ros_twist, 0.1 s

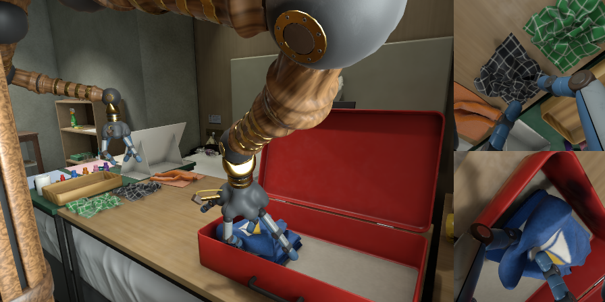R 384 -340 101, 27 17 -95, 96 -3 27, 34, tips 0 -27 179, 145 0 158, 0 27 179, -146 0 158. L 483 435 178, 0 -1 -100, -100 -6 0, 40, tips 0 30 179, 146 0 158, 0 -30 178, -146 0 157. Base. Camera -184 -768 502, 75 63 -23, 64 -77 -4

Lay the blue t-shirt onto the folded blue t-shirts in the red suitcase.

right_twist: {linear: {x: 0.000, y: 0.000, z: 0.000}, angular: {x: 0.00, y: 0.00, z: 0.00}}
right_gripper: {position: 0.032}
right_thumb: {thumb_x: 0.000, thumb_y: 0.000, thumb_z: 0.000}
right_index: {index_x: 0.000, index_y: 0.000, index_z: 0.000}
right_middle: {middle_x: 0.000, middle_y: 0.000, middle_z: 0.000}
right_ring: {ring_x: 0.000, ring_y: 0.000, ring_z: 0.000}
left_twist: {linear: {x: 0.000, y: 0.000, z: 0.000}, angular: {x: 0.00, y: 0.00, z: 0.00}}
left_gripper: {position: 0.041}
left_thumb: {thumb_x: 0.000, thumb_y: 0.000, thumb_z: 0.000}
left_index: {index_x: 0.000, index_y: 0.000, index_z: 0.000}
left_middle: {middle_x: 0.000, middle_y: 0.000, middle_z: 0.000}
left_ring: {ring_x: 0.000, ring_y: 0.000, ring_z: 0.000}
cmd_vel: {linear: {x: 0.000, y: 0.000}, angular: {z: 0.00}}
